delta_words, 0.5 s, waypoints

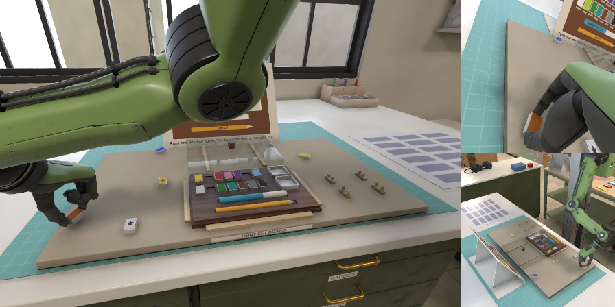R -290 290 335, -7 100 6, 26 -4 97, 14, tips 15 25 124, 16 65 125, 7 43 69, -10 40 61. Camera 337, 1 44 90, 100 -1 0

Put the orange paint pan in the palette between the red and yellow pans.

R right 8 away 2 ccw 7 tipleft 1 close 14t501513497i501488497m500500495r500501496
